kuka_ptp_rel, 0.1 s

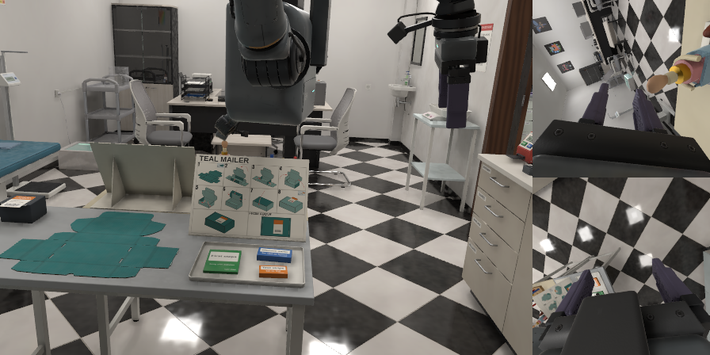R joints 5 126 14 124 -66 42 140, 374 -359 581, 12 19 -97, 2 -98 -19, 94. L joints -56 76 -85 74 10 -63 -74, -385 797 278, -29 90 -31, -36 -41 -84, 40. Torso joints 623. Base. Camera 240 -1185 681, -20 94 -28, 97 22 4

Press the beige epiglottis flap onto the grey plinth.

R: PTP_REL {A1 0.02, A2 -0.05, A3 -0.05, A4 0.05, A5 -0.01, A6 -0.06, A7 -0.01}
L: PTP_REL {A1 1.72, A2 1.28, A3 -3.40, A4 0.84, A5 1.73, A6 2.77, A7 6.98}
